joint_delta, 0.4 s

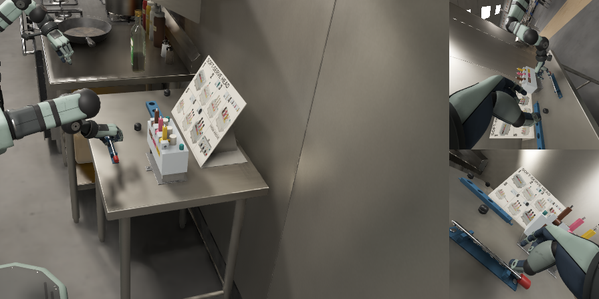R joints 96 -11 64 99 75 57 27, 482 100 917, 35 20 -91, 93 1 36, 21, tips 12 16 104, 12 63 105, 6 37 62, -8 34 56. L joints 140 102 80 112 84 -40 -136, 357 374 1122, 34 -15 -93, -31 91 -26, 29, tips 13 -11 104, 12 -68 106, 6 -37 62, -8 -34 55. Torso joints 764. Base. Camera 212 -1439 1954, 35 75 -56, 93 -36 10

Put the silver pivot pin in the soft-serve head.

R487486498478502503506499t500500500i500500500m500500500r500500500 L406499577481500472462499t500500500i500501500m500500500r500500500 B500500500
